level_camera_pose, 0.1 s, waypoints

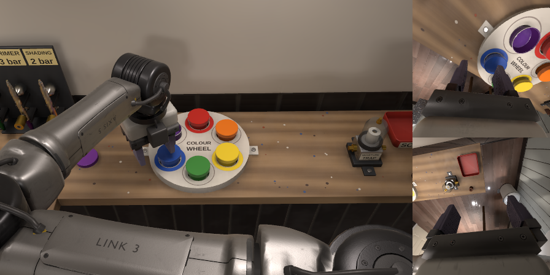R 495 327 545, 0 100 0, 100 0 4, 94. L -111 568 476, 0 100 -1, 87 1 50, 52. Base. Camera 637, -1 75 66, 100 1 0
R624582386500600500600500504094 L472642369500600499587501550052 B500500500

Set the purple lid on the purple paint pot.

L464642371500600500587500550056
